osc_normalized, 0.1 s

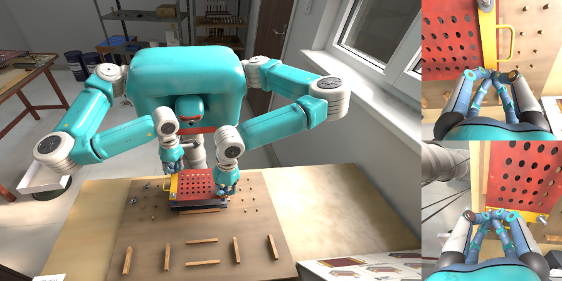R 293 -72 113, 0 0 -100, 76 -65 -1, 3, tips 0 -7 121, 10 0 122, 0 9 122, -9 0 122. L 403 93 112, 0 0 -100, -62 78 0, 4, tips 0 7 121, 12 0 122, 0 -10 122, -10 0 122. Base. Camera 767 -1 671, -73 10 -67, 12 99 1

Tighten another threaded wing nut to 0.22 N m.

[-0.003, -0.004, 0.041, -0.006, 0.000, 0.021, 0.64, 0.000, -0.024, 0.006, 0.030, 0.000, 0.007, 0.000, 0.030, 0.007, -0.026, 0.000, 0.007, -0.003, 0.012, 0.036, 0.000, 0.001, 0.027, 0.61, 0.000, 0.024, 0.006, 0.026, 0.000, 0.008, 0.000, -0.029, 0.008, -0.027, 0.000, 0.008, 0.000, 0.000, 0.000]
